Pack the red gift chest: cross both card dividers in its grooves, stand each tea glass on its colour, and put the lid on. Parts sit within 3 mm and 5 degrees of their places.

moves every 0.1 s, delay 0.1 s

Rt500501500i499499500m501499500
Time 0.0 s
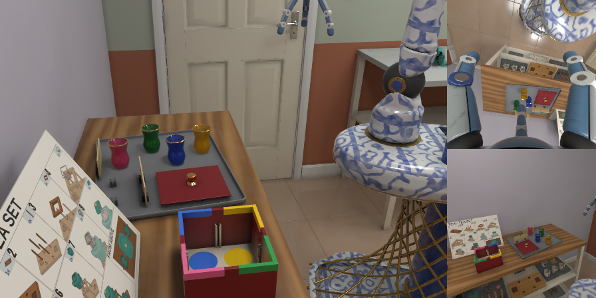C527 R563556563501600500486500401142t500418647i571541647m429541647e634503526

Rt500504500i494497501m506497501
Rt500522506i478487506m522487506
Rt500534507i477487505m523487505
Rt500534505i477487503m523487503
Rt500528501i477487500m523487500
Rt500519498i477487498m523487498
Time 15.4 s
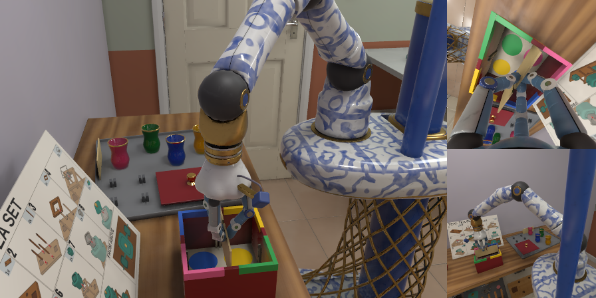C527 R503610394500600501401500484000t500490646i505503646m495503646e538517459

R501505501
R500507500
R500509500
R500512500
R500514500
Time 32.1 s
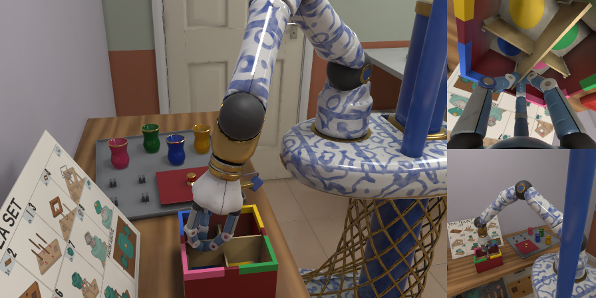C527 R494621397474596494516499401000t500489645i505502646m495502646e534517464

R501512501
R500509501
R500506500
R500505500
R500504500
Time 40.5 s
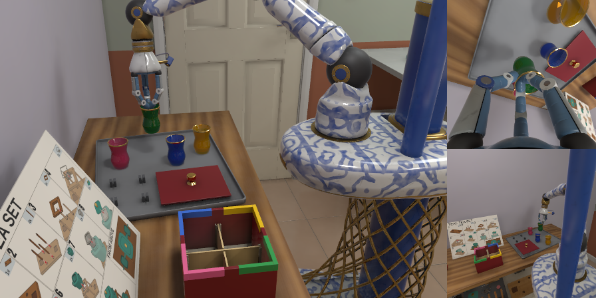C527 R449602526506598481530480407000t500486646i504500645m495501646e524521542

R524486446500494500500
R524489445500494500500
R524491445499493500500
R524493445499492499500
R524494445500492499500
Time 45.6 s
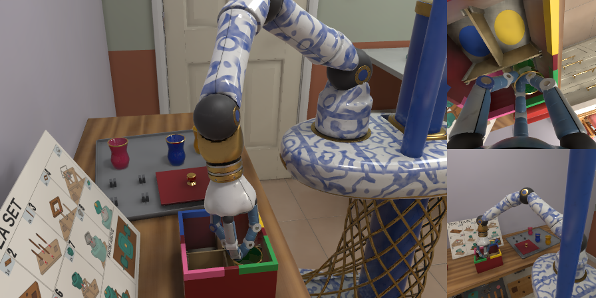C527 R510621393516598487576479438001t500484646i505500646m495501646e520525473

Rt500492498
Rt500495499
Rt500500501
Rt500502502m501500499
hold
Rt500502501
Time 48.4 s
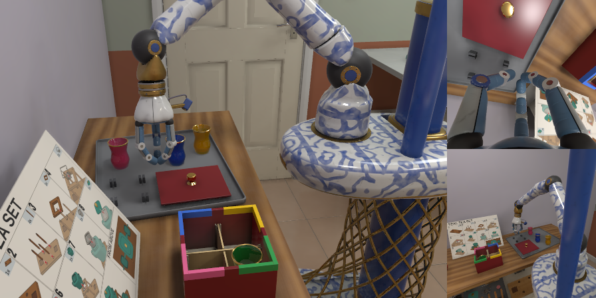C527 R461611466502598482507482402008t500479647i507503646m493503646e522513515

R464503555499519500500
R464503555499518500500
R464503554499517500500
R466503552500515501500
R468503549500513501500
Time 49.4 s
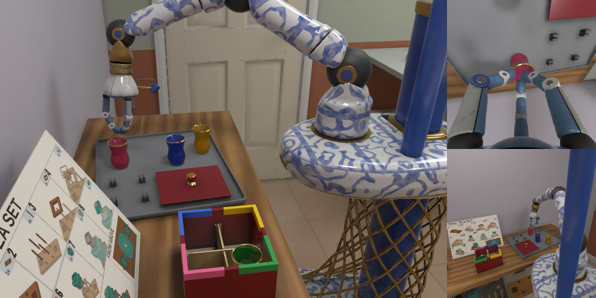C527 R431613509494598480467479408008t500479647i507503646m493503646e513528529

R499500502
hold
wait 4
R500505499500501500500
R500511498
R499515498
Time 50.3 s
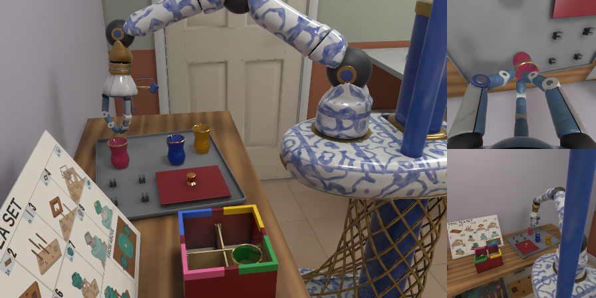C527 R431614509494598480466479408008t500479647i507503646m493503646e512529529

R499516498
R500514499
R500510500
hold
R500501500
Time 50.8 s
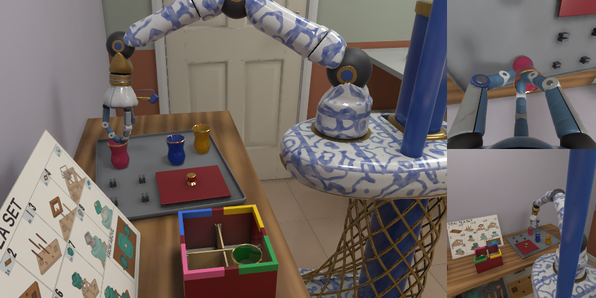C527 R431621508494598480466479408008t500479647i507503646m493503646e511532529

hold
hold
Rt500505500i497499501m503499501
hold
Rt500505500
Rt500504498i494497496m506497496
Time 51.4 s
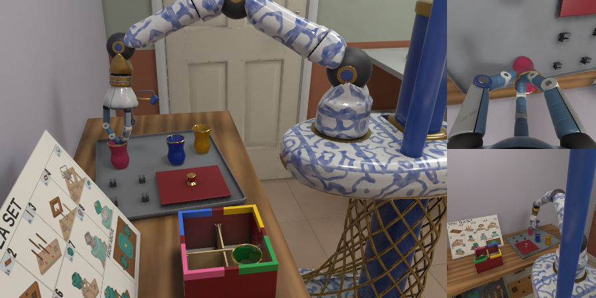C527 R431621508494598480466479408005t500483647i507503648m493503648e511532529

Rt500511494i484492489m516492489
Rt500518490i476487481m524487481
Rt500520489i474487479m526486479
Ri474487479m526487479
Ri473487478m527487478
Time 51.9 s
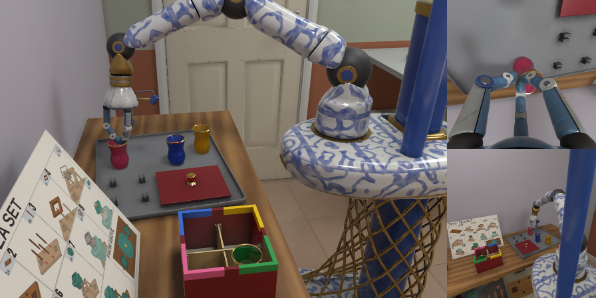C527 R431621508494598480466479408000t500486646i505500646m495501646e511532529

Rt500520488m527486478
Rt500521488i473487477m528486477
R501495500i472487477
R501488500e504495503
R501478500
R502470496
R510469481500501501500
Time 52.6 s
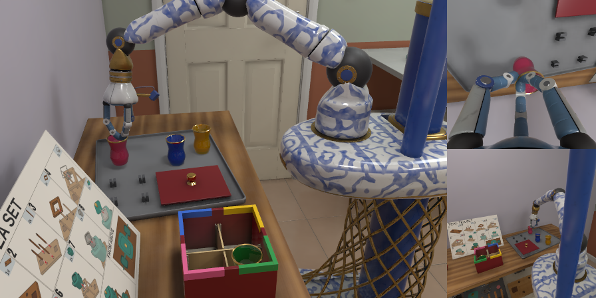C527 R431615508494598480466479408000t500486646i504500646m495501646e513528529

R519472464
R526474454500502500500
R528477451500502499500
R528479450500502499500
R528480449500503500500
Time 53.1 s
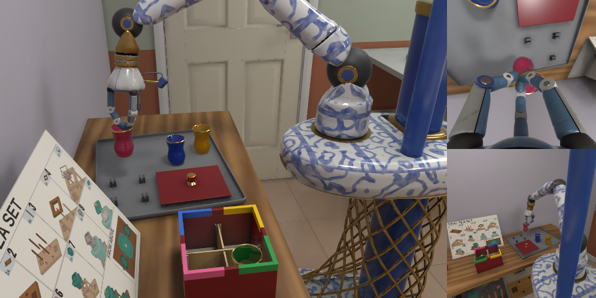C527 R442602488492598481463480409000t500486646i504500646m495501646e522513520

R529482448499503500500
R529484448499503499500
R529486448500503499500
R529488447500503499500
R531490446500503500500
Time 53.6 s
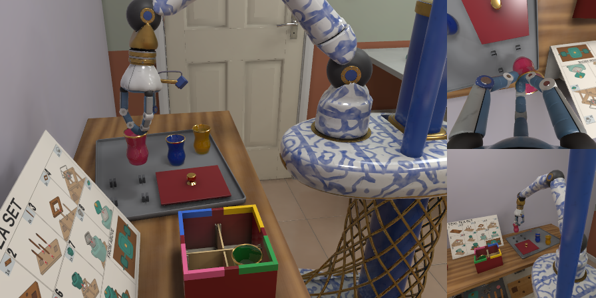C527 R456594464491598482458480411000t500486646i504500646m495501646e530505510

R530492447499503500500
R530494447499503500500
R530497446499503499500
R530499446500503500500
R530501447500503500500
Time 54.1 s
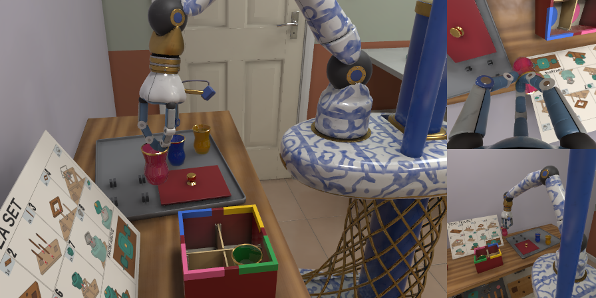C527 R474591433490598482453480414000t500486646i504500646m495501646e536501495

R530502447500503500500e501505476
R530504447499503500500
R530505447499502500500
R529505449499502500500
R525505456500502500500
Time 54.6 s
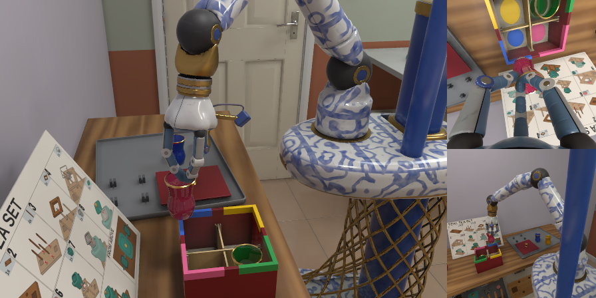C527 R489593406489598483449480417000t500486646i504500646m495501646e537505480

R520504464
R514502475499501500500
R509501484
R505500493
hold
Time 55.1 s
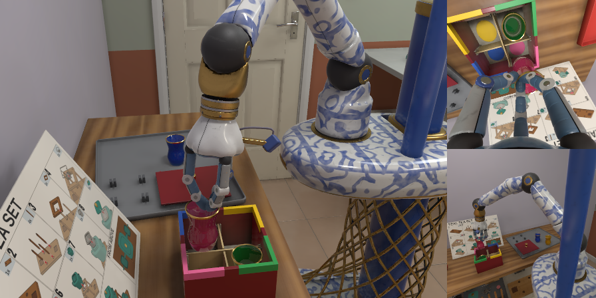C527 R497594392489598483447480418000t500486646i504500646m495501646e538508472

hold
hold
hold
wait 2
R501505501
R502513502499499499500
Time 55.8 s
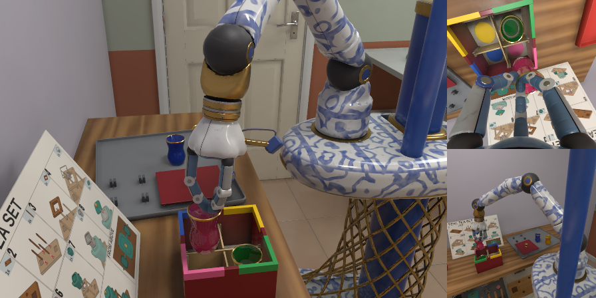C527 R498595391489598483447479418000t500486646i504500646m495501646e538508472

R501522502
R500527501498500499500
R501531501
R500532501
R500531501
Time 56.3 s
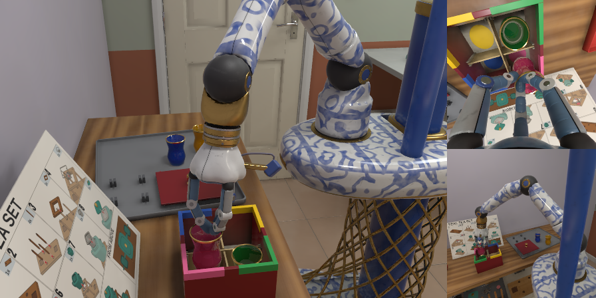C527 R498608392490598481447479418000t500486646i504500646m495501646e535511471

R500528500
R501522500
R500514500
R500509500
R500507500
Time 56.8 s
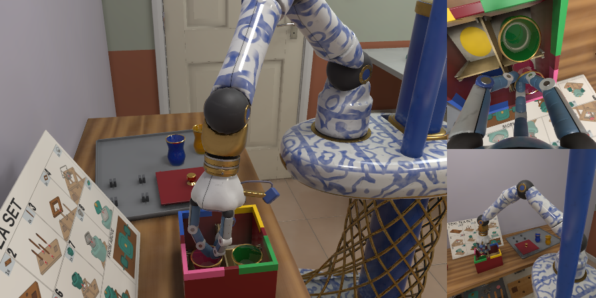C527 R498620392490598481447479418000t500486646i504500646m495501646e532516467

hold
R500501501
hold
hold
hold
hold
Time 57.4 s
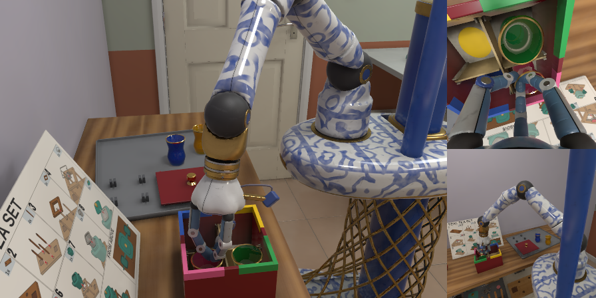C527 R498621392490598481447478418000t500486646i504500646m495501646e532516467

hold
Rt500491500i501503500m500502500
Rt500491499
Rt500492497
Rt500495499m501501499
Rt500500502
Rt500502503
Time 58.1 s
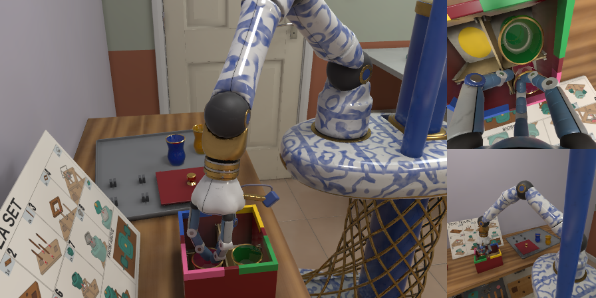C527 R498621392490598481447478418010t500476644i507503646m494503646e532516467

R500500500
hold
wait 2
R500496500
R500491500
R500482501
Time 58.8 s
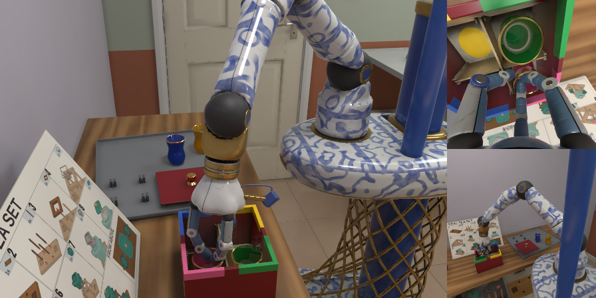C527 R498620392490598481447478418008t500479646i507503646m493503646e532516467

R501474505
R498472518501503500500
R494475534501507499500
R489484550501513498500
R487494561502517498500
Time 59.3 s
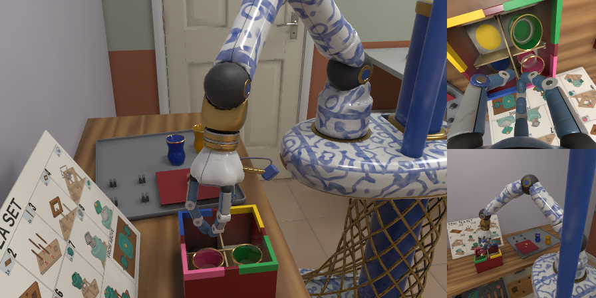C527 R497608402489598482441479422008t500479646i507503646m493503646e537506478

R486500566502520498500
R486502566502521498500
R486503567502523499500
R486504566502524499500
R486504566502525499500
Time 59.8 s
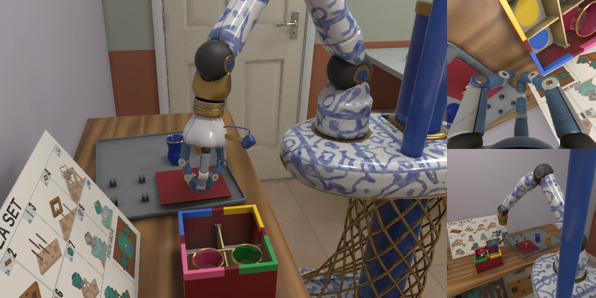C527 R489609436486598489416482449008t500479646i507503646m493503646e543498491

R486503566502525500500
R486503566502525500500
R486503566502524500500
R486504567502523501500
R486503566502522502500
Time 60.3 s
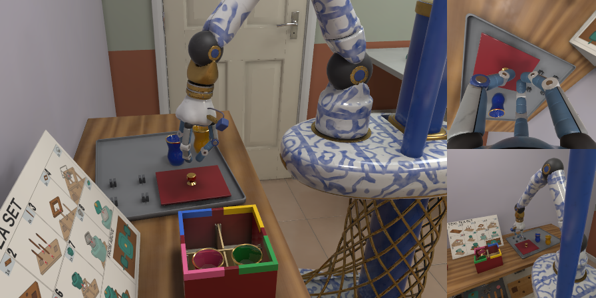C527 R482610467484599497402484485008t500479646i507503646m493503646e546495498

R487503564501520502500
R487503561501518502500e496501518
R489503553501514501500e495501516
R492502542501510501500
R494501528501505501500
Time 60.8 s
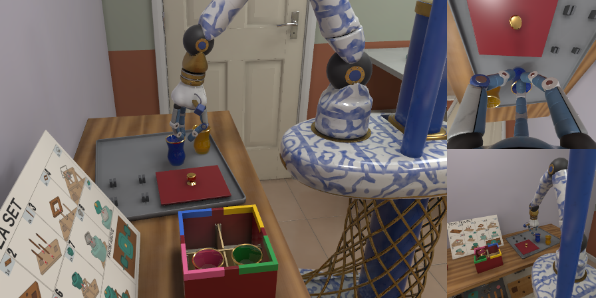C527 R475612501481598504404481520008t500479646i507503646m493503646e545495507

R496500518
R498500509500501501500
hold
hold
hold
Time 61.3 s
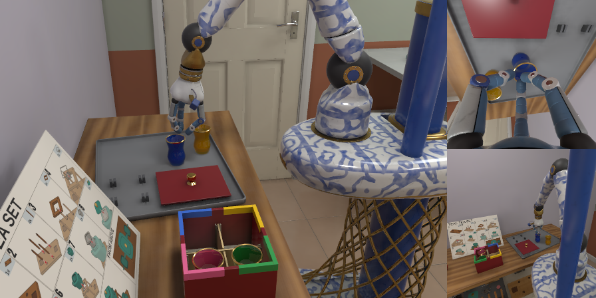C527 R474613508480598505405480524008t500479646i507503646m493503646e545495509

hold
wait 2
R500506502
R500512503500500499500
R499517503
R498518502
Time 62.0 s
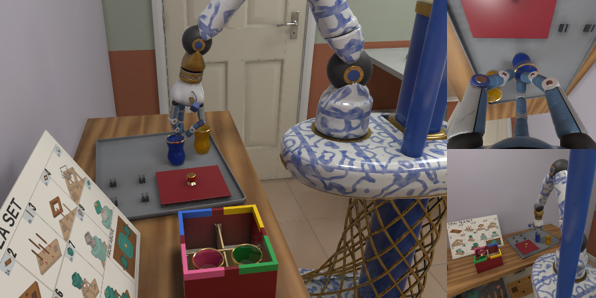C527 R474616508481598505405480524008t500479646i507503646m493503646e541497509

R499515501
R500510500
R501506500
R500502500
hold
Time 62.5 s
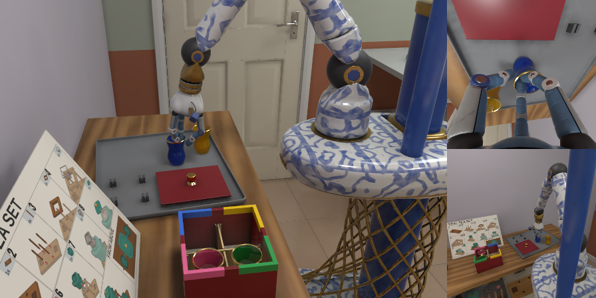C527 R473622509481598505405480524008t500479646i507503646m493503646e538499509

hold
Rt500505500i497499500m503498500
hold
Rt500505500
Rt500504498i494497496m506497496
Rt500512494i483491488m517491488
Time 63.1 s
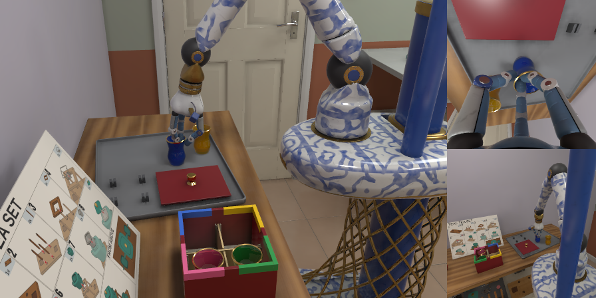C527 R473622509481598505405480524005t500483647i506503647m494503647e538499509

Rt500520488i474486478m526486478
Rt500521487i472486476m527485476
Rm527486477
hold
Ri473487478m527487478
